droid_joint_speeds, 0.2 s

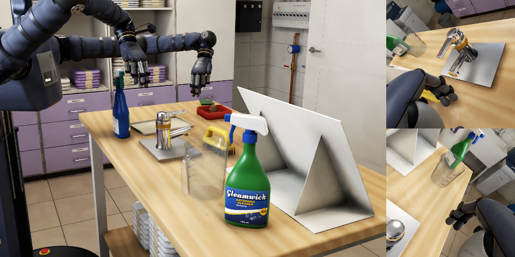R joints 128 14 -109 106 100 -102 140, 464 -71 1134, 1 0 -100, 53 -85 0, 58, tips 15 10 124, 24 84 126, 6 83 125, -10 40 66, -21 39 60. L joints 89 25 -78 43 118 -92 -80, 643 171 1053, 0 0 -100, 18 98 0, 38, tips 15 -21 124, 24 -73 126, 6 -73 125, -10 -40 66, -22 -39 60. Torso joints 711. Base. Camera 743 -1386 1382, -7 95 -30, 100 8 0

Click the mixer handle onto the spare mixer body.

[0.30, 0.04, -0.10, 0.13, 0.23, 0.10, -0.02, 0.39, 0.000, 0.000, 0.000, 0.000, 0.000, 0.000, 0.000, 0.000, 0.000, 0.000, 0.000, 0.000, 0.000, 0.000, 0.000, 0.00, 0.01, 0.00, 0.02, 0.00, 0.00, 0.01, 0.61, 0.000, 0.000, 0.000, 0.000, 0.000, 0.000, 0.000, 0.000, 0.000, 0.000, 0.000, 0.000, 0.000, 0.000, 0.000, -0.001, 0.000, 0.000, 0.00]
